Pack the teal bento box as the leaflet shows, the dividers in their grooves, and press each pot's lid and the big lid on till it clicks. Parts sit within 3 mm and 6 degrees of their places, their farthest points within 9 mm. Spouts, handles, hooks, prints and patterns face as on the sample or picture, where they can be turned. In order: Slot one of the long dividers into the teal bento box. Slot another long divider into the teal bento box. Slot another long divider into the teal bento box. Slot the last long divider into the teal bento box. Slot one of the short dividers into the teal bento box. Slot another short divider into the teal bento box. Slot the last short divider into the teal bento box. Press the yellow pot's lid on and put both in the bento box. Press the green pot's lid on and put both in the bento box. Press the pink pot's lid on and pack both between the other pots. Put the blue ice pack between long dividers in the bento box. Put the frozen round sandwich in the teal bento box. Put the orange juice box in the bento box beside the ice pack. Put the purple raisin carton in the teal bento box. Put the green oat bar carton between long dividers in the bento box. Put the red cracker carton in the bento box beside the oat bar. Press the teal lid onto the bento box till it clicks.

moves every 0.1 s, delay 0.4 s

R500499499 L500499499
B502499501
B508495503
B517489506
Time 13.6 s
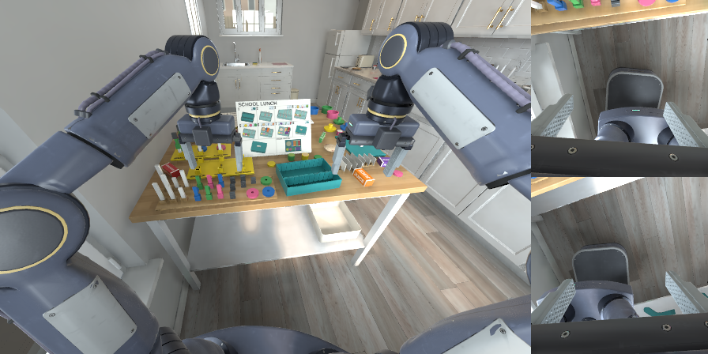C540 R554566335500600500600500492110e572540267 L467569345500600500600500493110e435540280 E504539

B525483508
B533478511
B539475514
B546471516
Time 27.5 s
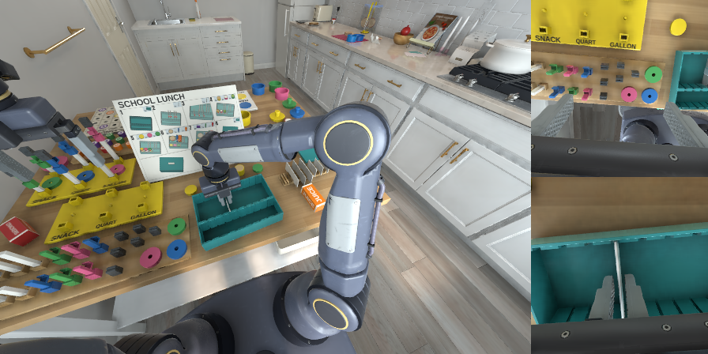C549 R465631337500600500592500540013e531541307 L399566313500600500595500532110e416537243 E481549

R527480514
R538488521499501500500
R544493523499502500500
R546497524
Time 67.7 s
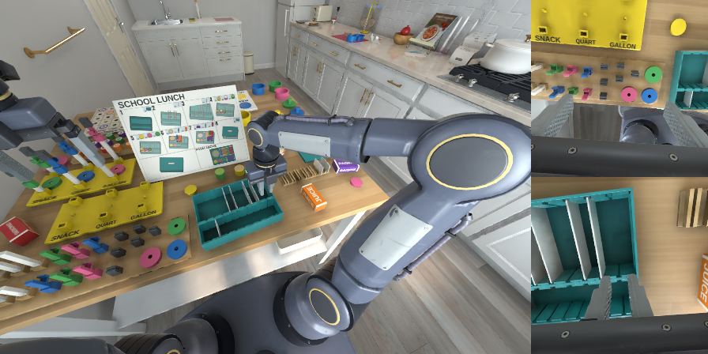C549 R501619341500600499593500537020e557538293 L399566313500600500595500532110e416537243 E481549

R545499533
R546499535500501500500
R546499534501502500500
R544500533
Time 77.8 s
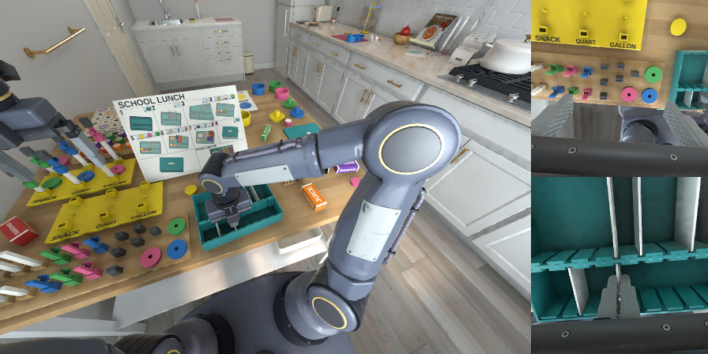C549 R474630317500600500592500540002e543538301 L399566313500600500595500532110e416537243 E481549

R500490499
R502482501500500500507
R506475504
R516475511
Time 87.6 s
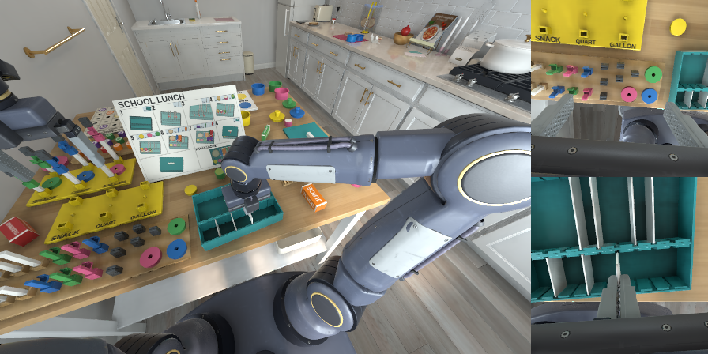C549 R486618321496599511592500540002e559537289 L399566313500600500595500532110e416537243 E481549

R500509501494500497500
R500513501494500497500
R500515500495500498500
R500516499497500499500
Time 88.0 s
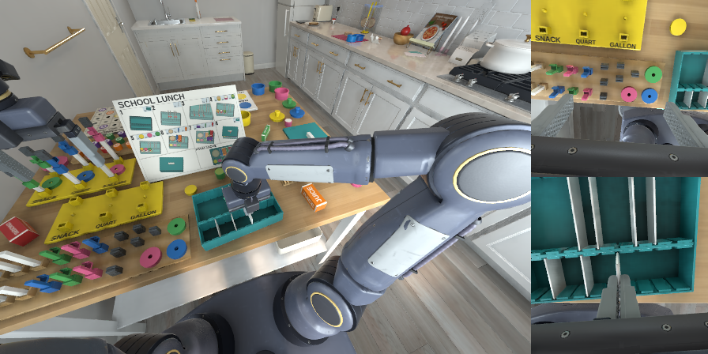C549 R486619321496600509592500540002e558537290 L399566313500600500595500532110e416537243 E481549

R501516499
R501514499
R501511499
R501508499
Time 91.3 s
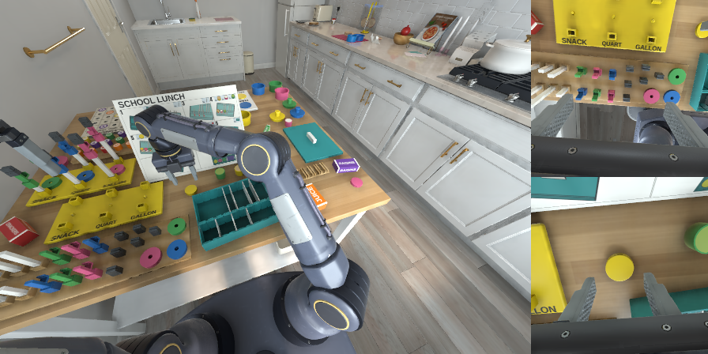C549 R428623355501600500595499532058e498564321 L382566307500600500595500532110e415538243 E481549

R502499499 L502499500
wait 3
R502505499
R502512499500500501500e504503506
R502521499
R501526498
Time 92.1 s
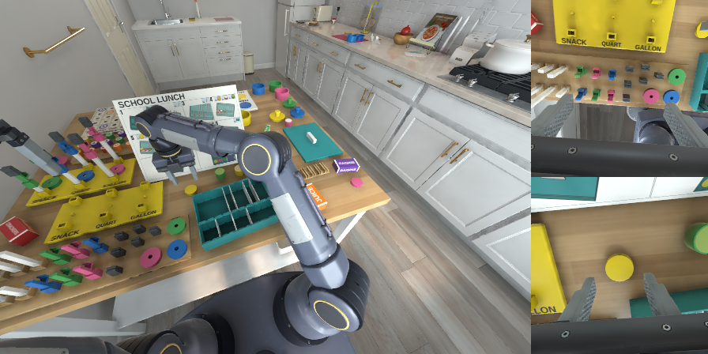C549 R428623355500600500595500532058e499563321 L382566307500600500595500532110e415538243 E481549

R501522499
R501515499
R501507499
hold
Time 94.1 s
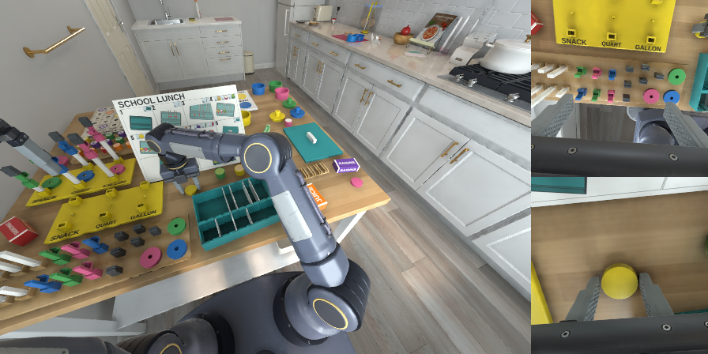C549 R428636354500600500595500532048e500566324 L382566307500600500595500532110e415538243 E481549

R501499499500500500495
R501499499500500500504
hold
hold
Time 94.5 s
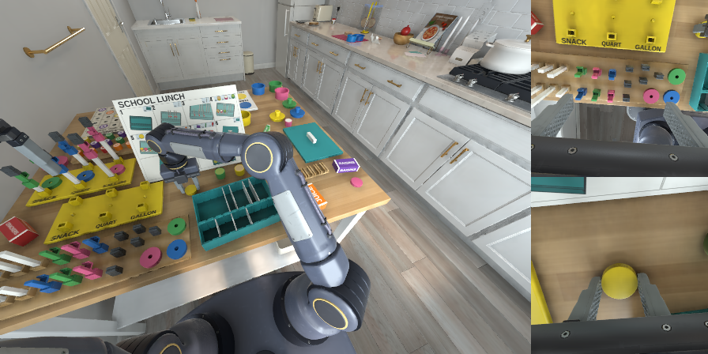C549 R428635354500600500595500532043e500565324 L382566307500600500595500532110e415538243 E481549

hold
R502493499
R502486499
R501474499
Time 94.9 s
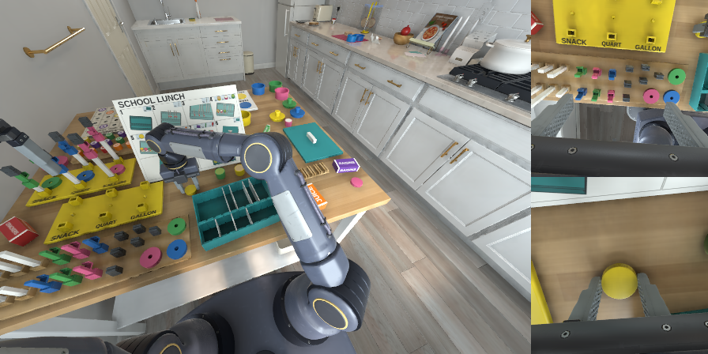C549 R428635354500600500595500532043e500565324 L382566307500600500595500532110e415538243 E481549

R502467500
R510465504
R519471510
R532480517
R543487522
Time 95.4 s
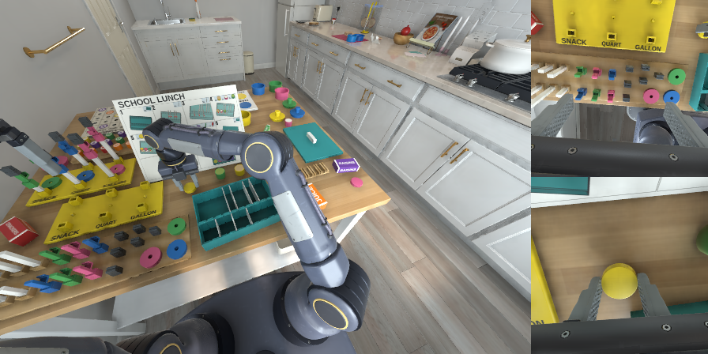C549 R428632354500600500595500532043e500564323 L382566307500600500595500532110e415538243 E481549

R548494525
R549498526
R550500526e536494508
R549501525
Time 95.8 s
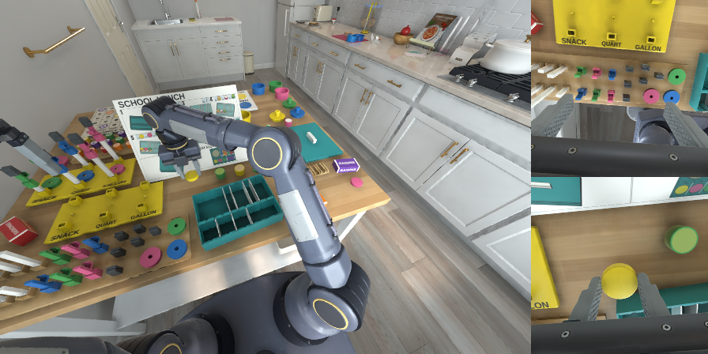C549 R436618358500600500595500532043e506560322 L382566307500600500595500532110e415538243 E481549

R544504522
R537507519
R525509513
R513509506
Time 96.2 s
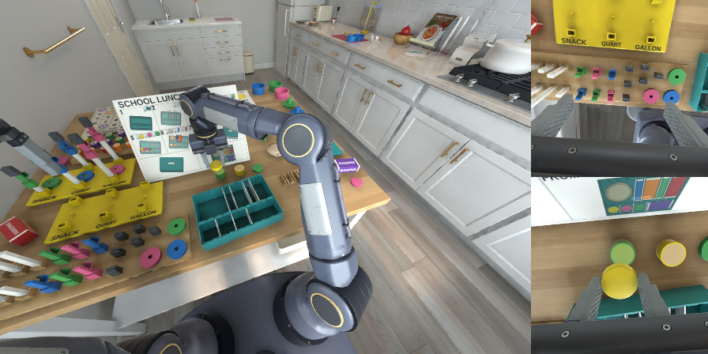C549 R456617369500600500595500532043e521555325 L382566307500600500595500532110e415538243 E481549

R506505502
R502501500
hold
hold
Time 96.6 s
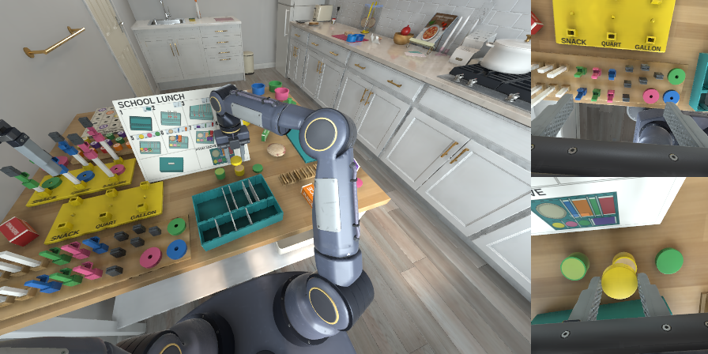C549 R471620377500600500595500532043e530555326 L382566307500600500595500532110e414538243 E481549

hold
hold
R500499499
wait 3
R501502498502500501500
R501506497505500502500
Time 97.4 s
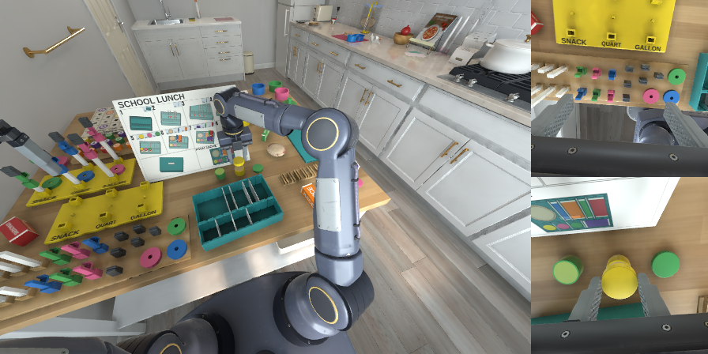C549 R472621378500600500595500532043e531555327 L382566307500600500595500532110e414538243 E481549

R501508497509500503500
R501510496512500504500
R501508495509500504500
R502507495505500502500
R502506498
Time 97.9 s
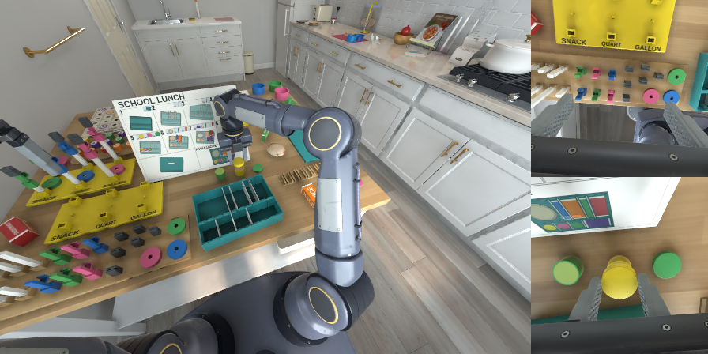C549 R472622378499600503595500532043e532554326 L382566307500600500595500532110e414538243 E481549

R500506500
R500504502
R500501503499500500500
R500500502496500499500
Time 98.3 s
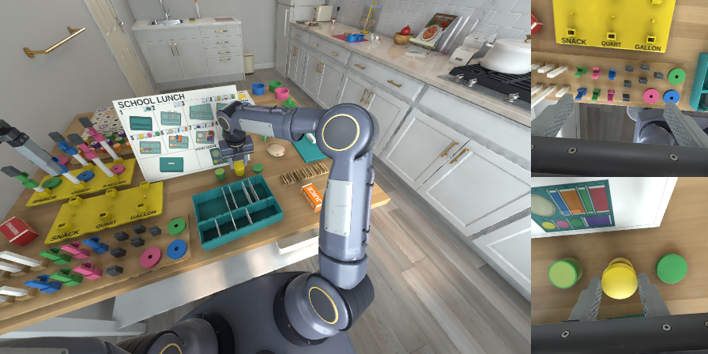C549 R472626377494599515595501532043e536550321 L382566307500600500595500532110e414538243 E481549

R500501500492500498500
R500502500490500497500
R500502500491500497500
R501502499494500498500
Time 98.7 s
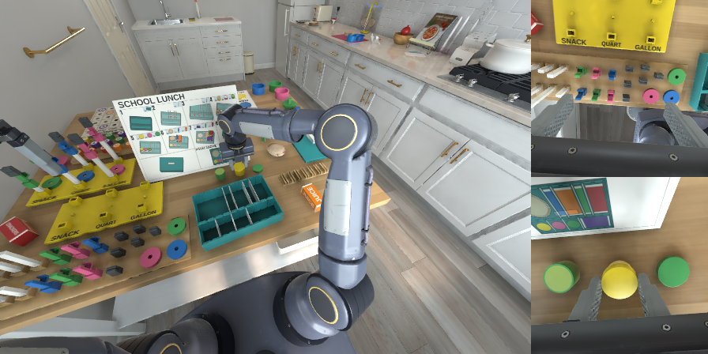C549 R472628377495599516595500532043e536550322 L382566307500600500595500532110e414538243 E481549

R501501499497500499500
hold
hold
R501500499
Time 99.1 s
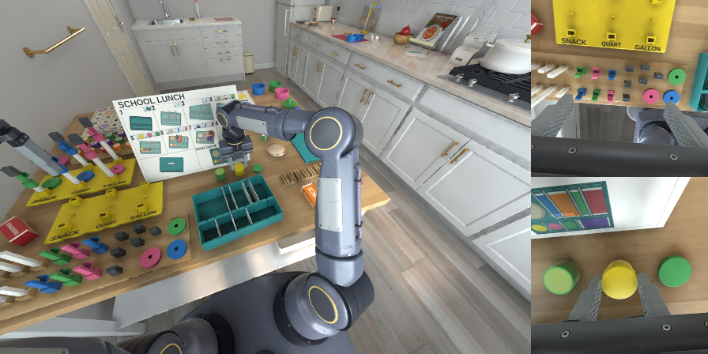C549 R472629378498600505595501532043e532555327 L382566307500600500595500532110e414538243 E481549

hold
R501500499
R501503499
R501507499
R501511499
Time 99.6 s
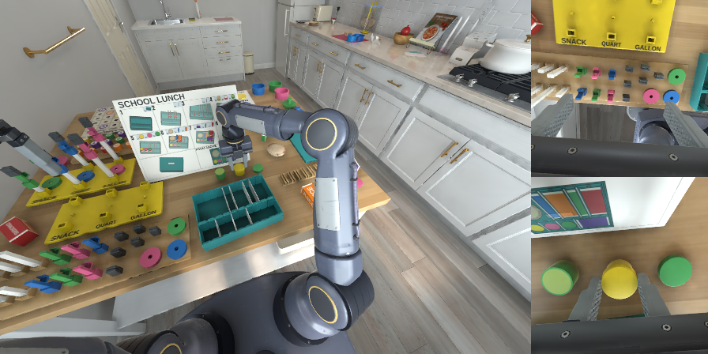C549 R472629378499600500595500532043e531556328 L382566307500600500595500532110e414538243 E481549

R501515499
hold
R501515499
hold
hold
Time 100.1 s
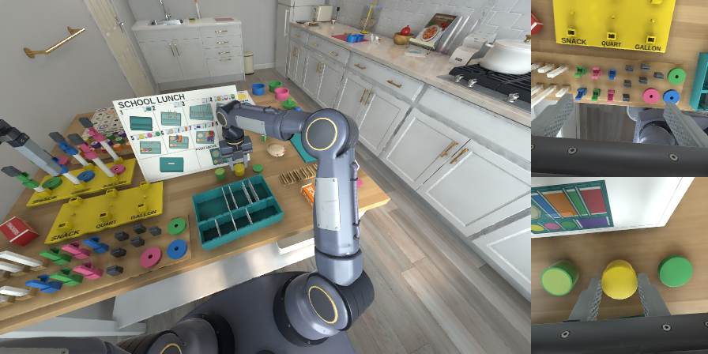C549 R472630378499600501595500532043e531556328 L382566307500600500595500532110e414538243 E481549

R501509499
R501501499
R501485499
R501468499
R500459494
R498463487500499500500
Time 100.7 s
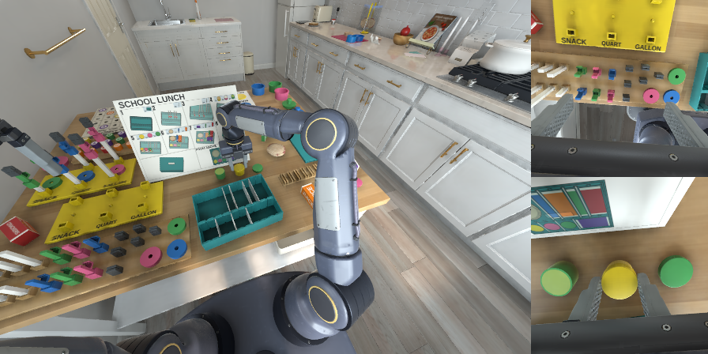C549 R472630378499600501595500532043e531556328 L381566308500600500595500532110e414538243 E481549

R494472473
R492480460500499500500e507486484
R490490450500498500500
R489496447500498500500
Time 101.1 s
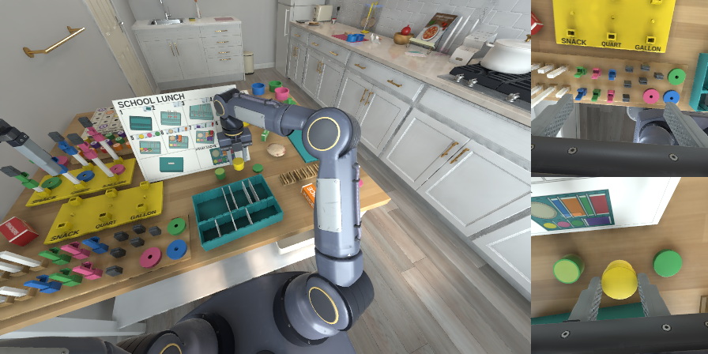C549 R472619377499600501595501532043e531553325 L382566307500600500595500532110e414538243 E481549

R488499445499498500500
R489499445499498500500
R489499445500497500500
R489499445500497500500
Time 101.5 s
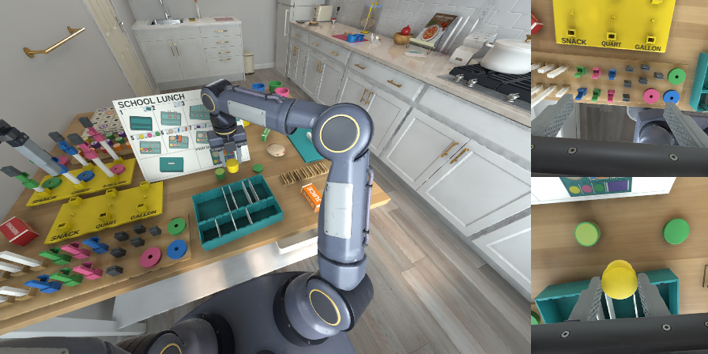C549 R469611365499600501594500533043e534548318 L382566307500600500595500532110e414538243 E481549

R489500446
R489501446499498500500
R490503451
R492507458500499500500
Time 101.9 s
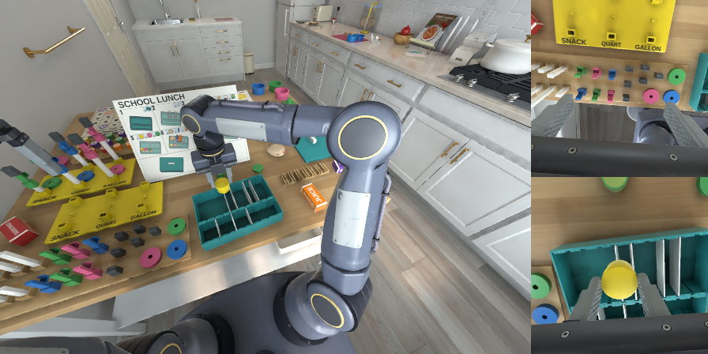C549 R464611342500600500593500536043e536542310 L382566307500600500595500532110e414538243 E481549

R495509473
R498508486
R500505495
hold
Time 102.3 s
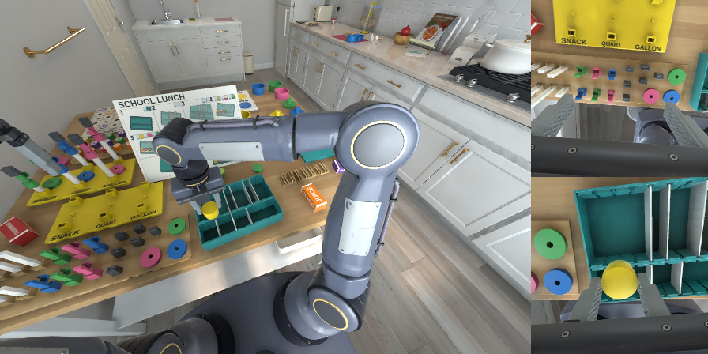C549 R459611319500600500592500539043e535540304 L382566307500600500595500532110e414538243 E481549

hold
hold
hold
R502505499
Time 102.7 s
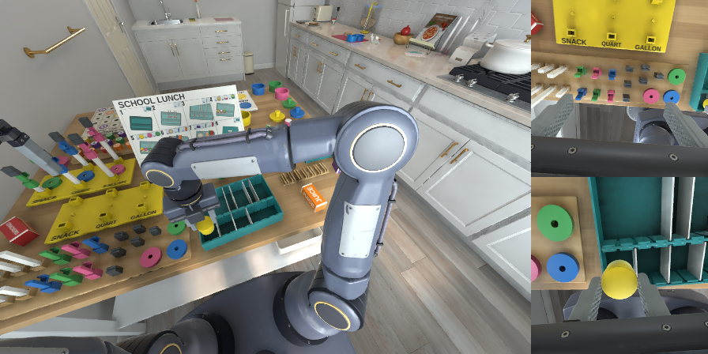C549 R456615309500600500592500540043e533539303 L382566307500600500595500532110e414538243 E481549

R502511498500499500500
R501517499
R500520499
R501518499
R501512499500500500510
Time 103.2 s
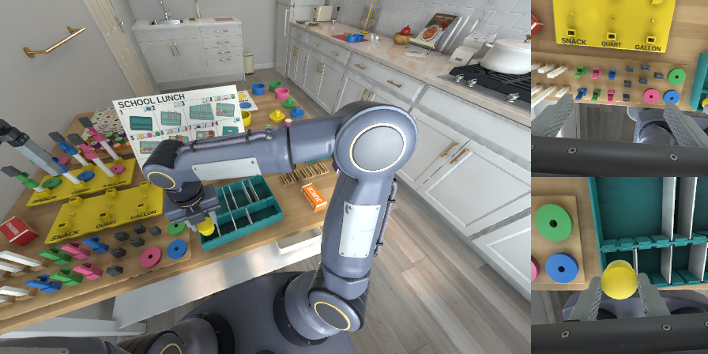C549 R457617309500600500592500540043e533539303 L382566307500600500595500532110e414538243 E481549

R501505500500500500507
R501501500
hold
hold
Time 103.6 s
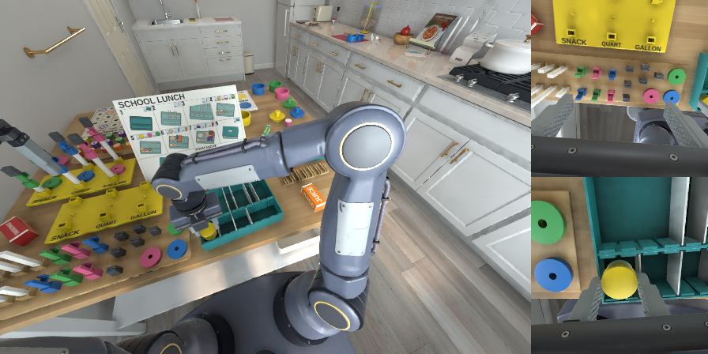C549 R457624309500600500591500540043e531540304 L382566307500600500595500532110e415538243 E481549

hold
R501500499
hold
hold
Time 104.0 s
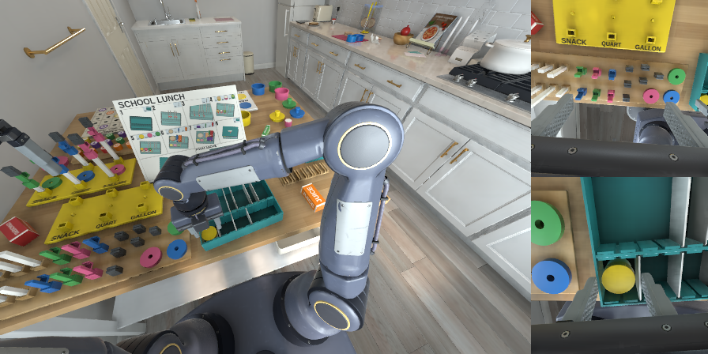C549 R457625309500600500592500540050e530540305 L382566307500600500595500532110e414538243 E481549

R501494500500500500508
R503488504
R509485516e511501503
R515486529500501500500
R520491542
R523495549500502500500
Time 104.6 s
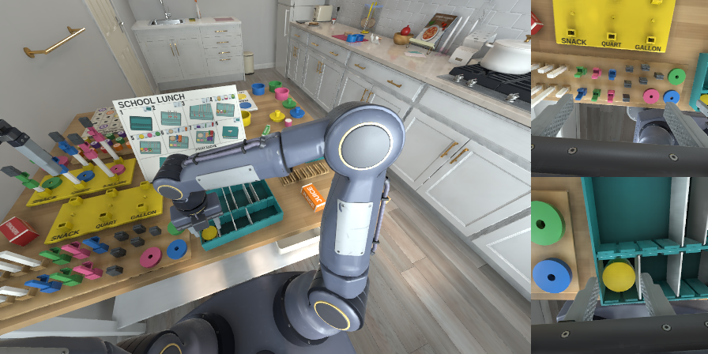C549 R457624309500600500592500540050e531540304 L382566307500600500595500532110e414538243 E481549

R525499552500502500500
R525499551500502500500
R524499551500502500500
R524500551501502500500
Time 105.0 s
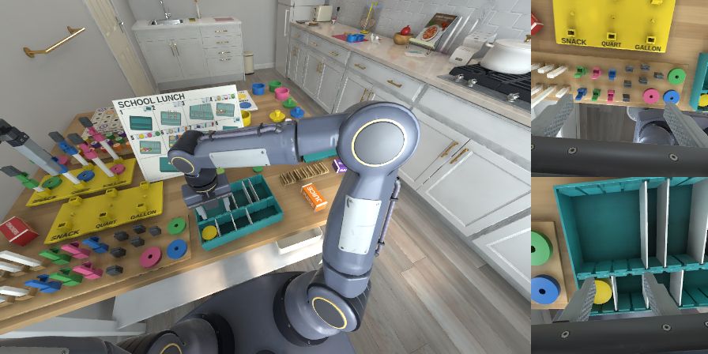C549 R463619323500600500592500539058e536540306 L382566307500600500595500532110e414538243 E481549

R524500552501502500500
R524500551500502500500
R524500552500502500500
R524501550501502500500
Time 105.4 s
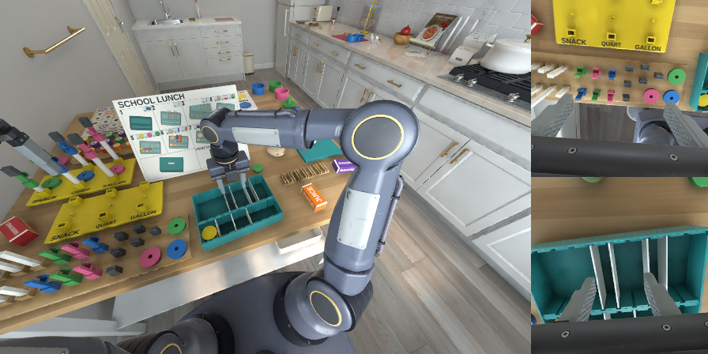C549 R473618346500600499593500536058e541542310 L382566307500600500595500532110e414538243 E481549

R522504546501502500500
R520507540
R513509528
R507509514
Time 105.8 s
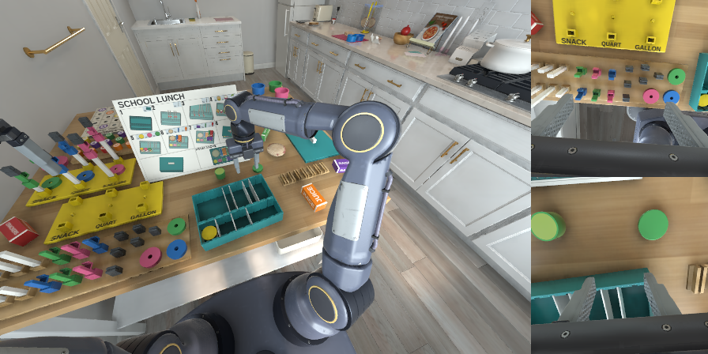C549 R483619368500600499594500534058e542546316 L382566307500600500595500532110e414538243 E481549

R503506504
hold
hold
hold
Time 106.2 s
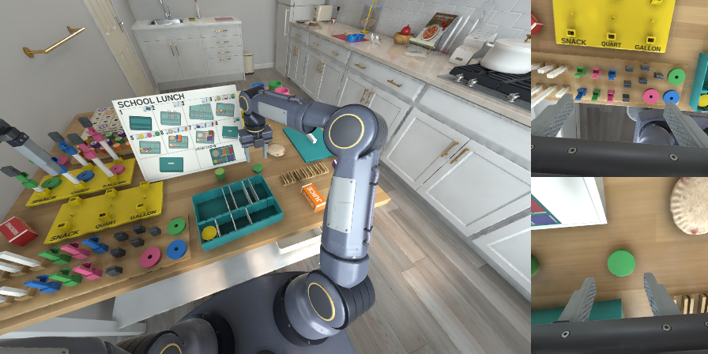C549 R490622382500600499595500532058e541552323 L382566307500600500595500532110e414538243 E481549

R500505499
R500512499
R501521499500501500500
R501526499e501507508
R501523499e501507508
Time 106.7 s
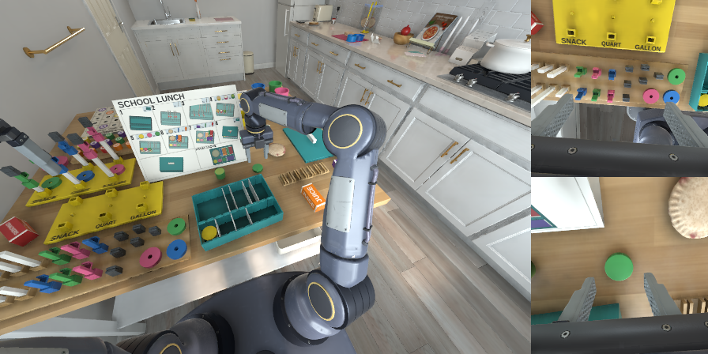C549 R490623383500600500595500533058e541552324 L382566307500600500595500532110e414538243 E481549

R500515499e500504505
R500506499e499502503
hold
hold
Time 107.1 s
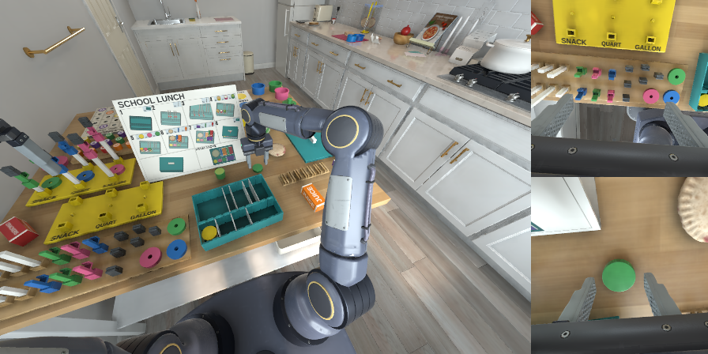C549 R490631383500600500595500532058e541554326 L382566307500600500595500532110e414538243 E481549

R501499499500500500495
hold
R501499499500500500495
R501499499501500500495
hold
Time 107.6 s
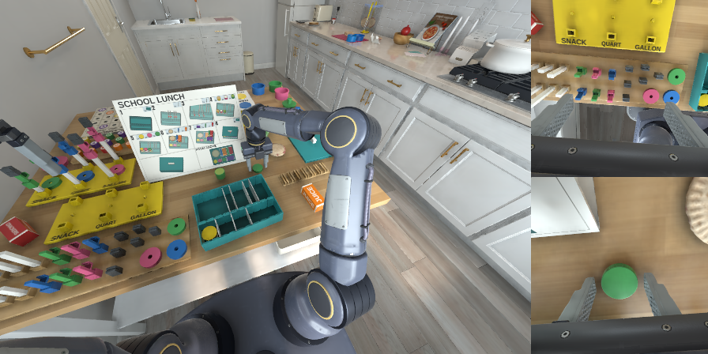C549 R490636383500600500595500532058e541555328 L382566307500600500595500532110e414538243 E481549

R500500499500500500495
hold
R500500500500500500495
R501499500
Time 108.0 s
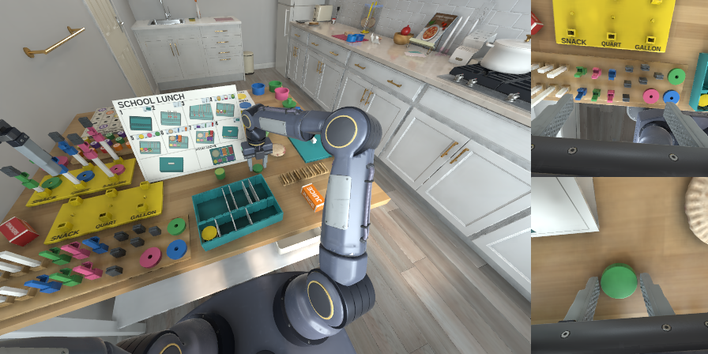C549 R490636383500600500595500532049e542555327 L382566307500600500595500532110e414538243 E481549

R501499499500500500495
R501499499500500500504
hold
hold
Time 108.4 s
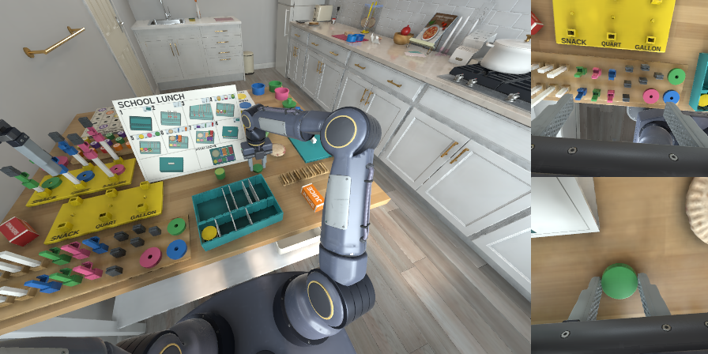C549 R490636383500600500595500532043e541555327 L382566307500600500595500532110e414538243 E481549

R500493499
R500486499
R500474499
R499466499
R491465497
R480471494
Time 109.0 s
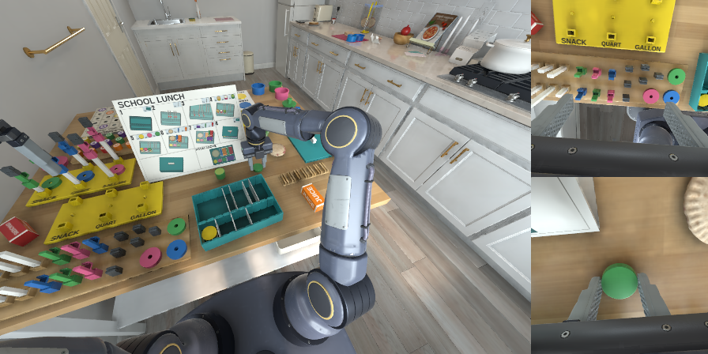C549 R490634383500600500595500532043e541555327 L382566307500600500595500532110e414538243 E481549

R465480490
R454488487
R449496486
R449500486
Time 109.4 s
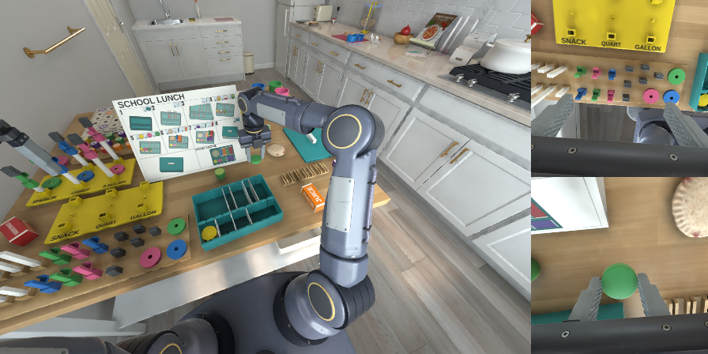C549 R488621382500600500595500532043e541552325 L382566307500600500595500532110e414538243 E481549

R454504487
R460507488
R474509492
R488509496
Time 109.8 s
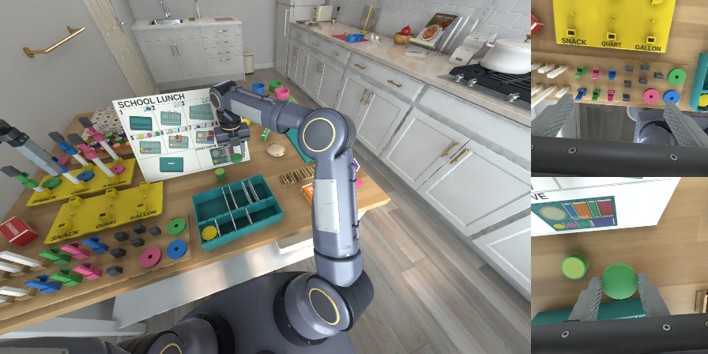C549 R471617378500600500595500532043e529554326 L382566307500600500595500532110e414538243 E481549

R497506499
R500502499
hold
hold
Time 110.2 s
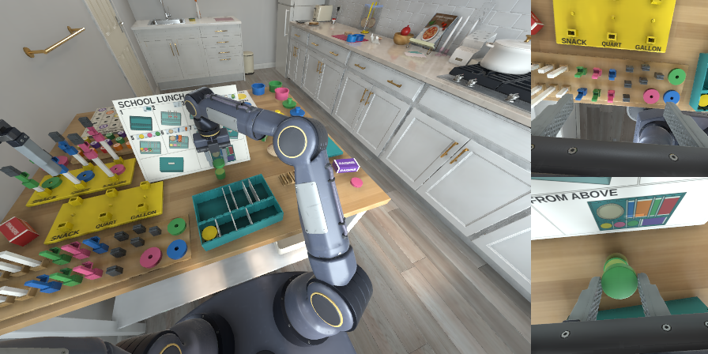C549 R454620373500600500595499532043e517558327 L382566307500600500595500532110e415538243 E481549

R501502499502500501500
R501505498505500502500
R502507497509500503500e513490494
R502509496512500504500
R502508496509500503500
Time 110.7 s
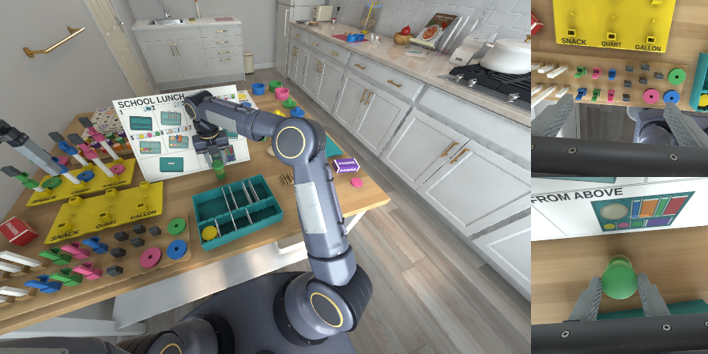C549 R453621373500600500595500532043e516559327 L382566307500600500595500532110e415538243 E481549

R502506496505500502500
R502506498
R501506500
R500504502
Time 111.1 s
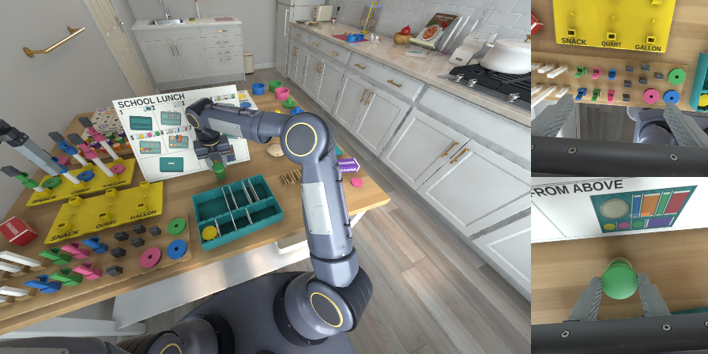C549 R453624372496599512595500532043e521554324 L382566307500600500595500532110e415538243 E481549

R500501503499500500500
R500500502496500498500
R500501501492500497500
R500502500490500497500
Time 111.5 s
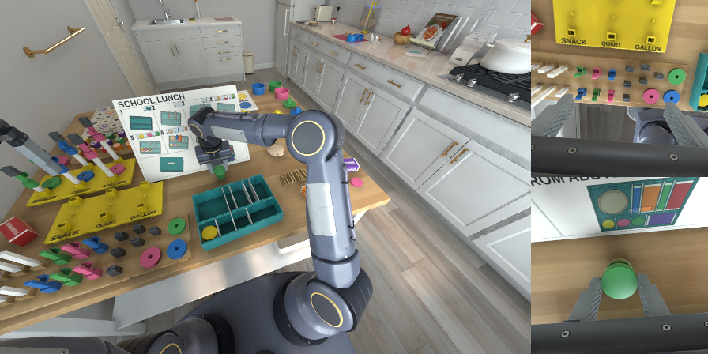C549 R453627372495599516595500532043e523553323 L382566307500600500595500532110e414538243 E481549

R501502500491500498500
R501502499494500498500
R501501499497500499500
R501500499499500499500
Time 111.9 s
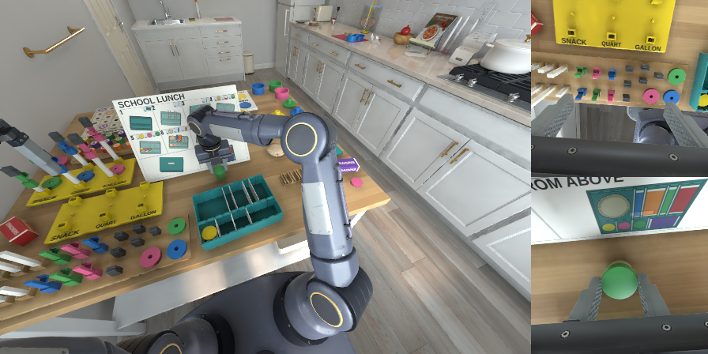C549 R453628373497599510595499532043e520556325 L382566307500600500595500532110e415538243 E481549

hold
hold
hold
R501503499
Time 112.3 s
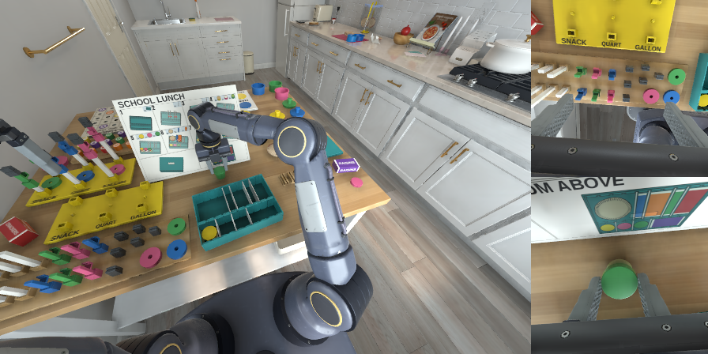C549 R453629373500600501595500532043e517560328 L382566307500600500595500532110e415538243 E481549

R501508499
R501511499
R501514499
R501513499
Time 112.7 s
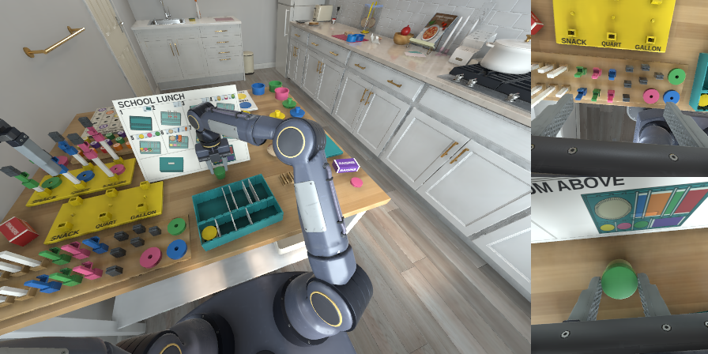C549 R453629373500600500595499532043e517560328 L382566307500600500595500532110e415538243 E481549

hold
hold
hold
R501503499
